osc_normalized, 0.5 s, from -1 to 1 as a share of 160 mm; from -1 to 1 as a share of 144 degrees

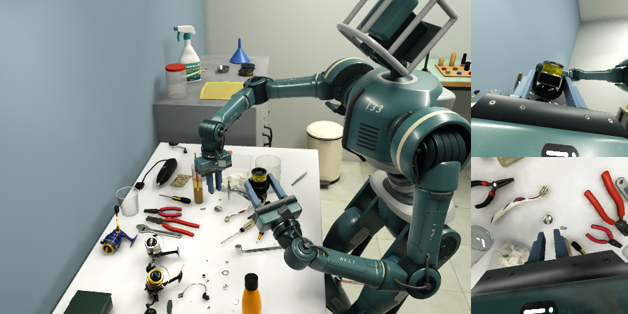R 498 -196 835, -1 0 -100, 93 36 -1, 18. L 426 71 1009, 22 -87 45, -98 -21 6, 56. Base. Camera 691 967 1609, -19 -85 -49, -97 23 -2

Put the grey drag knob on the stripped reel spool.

[-0.012, 0.012, -0.100, 0.000, 0.000, 0.000, 0.68, 0.000, 0.000, 0.000, 0.000, 0.000, 0.000, 0.16, 0.000, 0.000, 0.000]
